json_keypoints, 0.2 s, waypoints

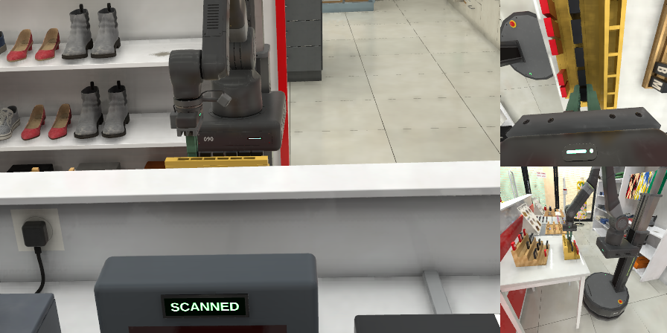R 439 -65 89, 0 0 -100, 100 1 0, 11. Base. Camera 2020 252 751, -91 -10 -40, -9 99 -5
{"arm": {"points": [439.4, -64.5, 208.8, 424.0, -64.9, 88.8, 455.0, -64.4, 88.8]}, "base": [0.0, 0.0, 0.000]}

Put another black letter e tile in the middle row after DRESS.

{"arm": {"points": [439.0, -64.6, 208.6, 425.8, -65.1, 88.6, 452.8, -64.6, 88.6]}}
